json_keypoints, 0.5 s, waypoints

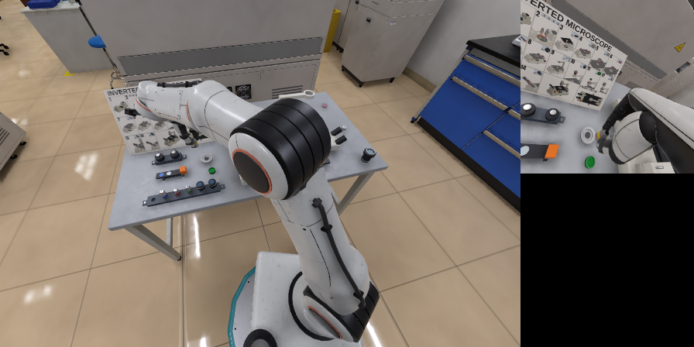R 561 480 893, -1 0 -100, 100 -7 -1, 7, tips 21 46 176, 22 84 178, 9 64 89, -14 61 80, -31 59 73. Base. Camera 15 165 1434, 59 5 -80, 9 -100 0
{"arm": {"points": [562.9, 479.8, 1012.9, 547.7, 480.9, 893.1, 574.8, 479.1, 892.7], "thumb": [21.4, 45.7, 176.2], "index": [22.3, 84.2, 177.7], "middle": [9.4, 64.1, 88.8], "ring": [-14.1, 61.0, 79.8], "little": [-31.1, 59.1, 72.5]}, "base": [0.0, 0.0, 0.000]}

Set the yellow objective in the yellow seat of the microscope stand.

{"arm": {"points": [633.7, 288.4, 1000.6, 623.2, 289.4, 880.7, 642.9, 286.0, 880.6], "thumb": [22.4, 60.0, 171.7], "index": [24.2, 71.1, 173.4], "middle": [9.3, 64.1, 88.7], "ring": [-14.5, 60.6, 79.8], "little": [-30.1, 58.6, 73.0]}}
